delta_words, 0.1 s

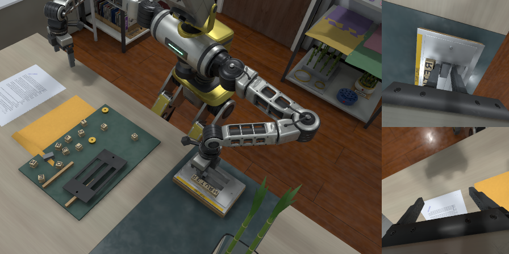R -409 955 1113, 0 100 0, 68 0 -73, 110. L 171 1023 640, 0 100 0, 60 0 80, 27. Base. Camera 1075, 10 77 63, 99 -13 0

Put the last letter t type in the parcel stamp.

R right 0 L up 7 near 1 B500500500
